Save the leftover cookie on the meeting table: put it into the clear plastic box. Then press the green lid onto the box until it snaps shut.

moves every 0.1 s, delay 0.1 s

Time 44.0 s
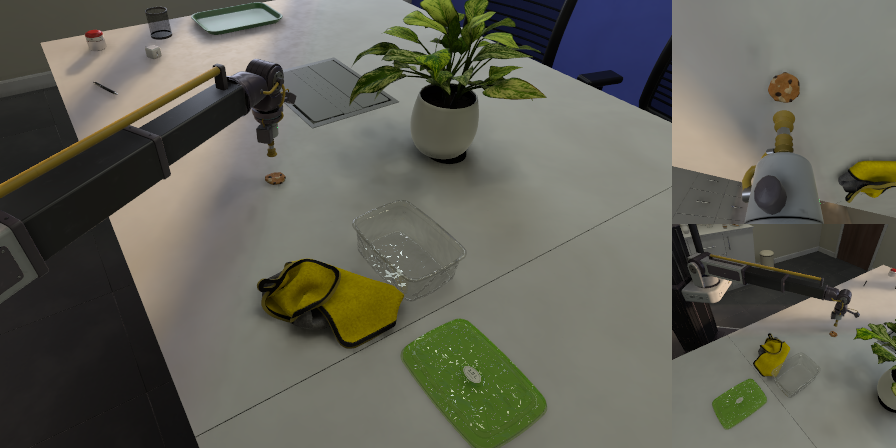C541 R462663496500600500597500477040e450614474

R501503502
hold
hold
hold
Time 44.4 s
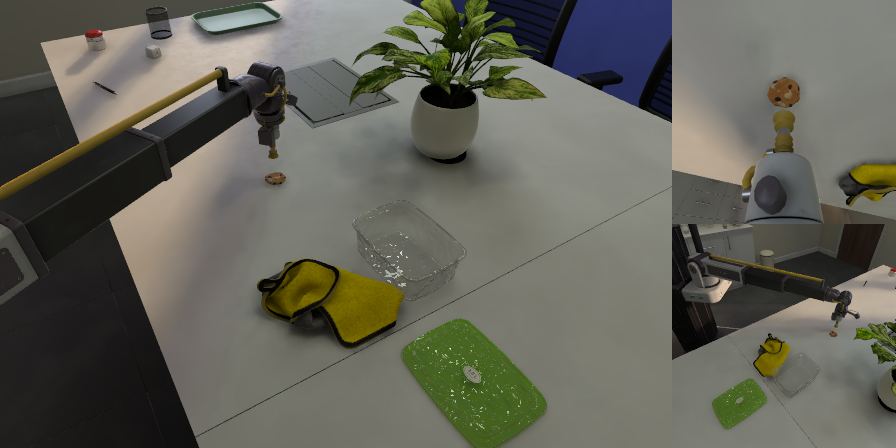C541 R463664497500600500597500477040e450616475

R499509499
R500519499
R500530500
R501533500
R500530500
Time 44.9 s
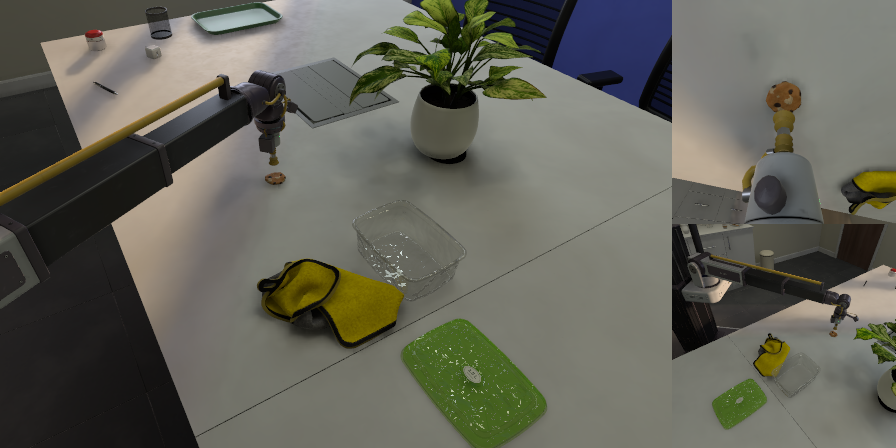C541 R463670497500600500597500477040e450621475

R500520500500500500460
R500510500
R500506500
hold
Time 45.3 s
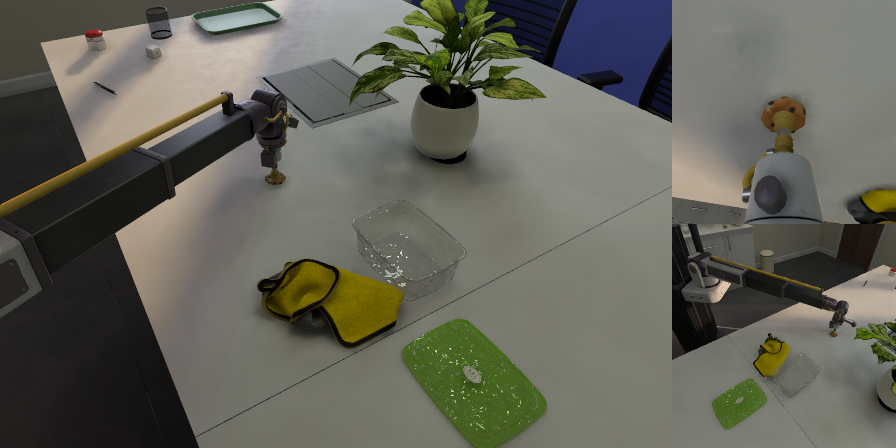C541 R462679497500600500597500477040e450629475

hold
hold
hold
hold
R500494500
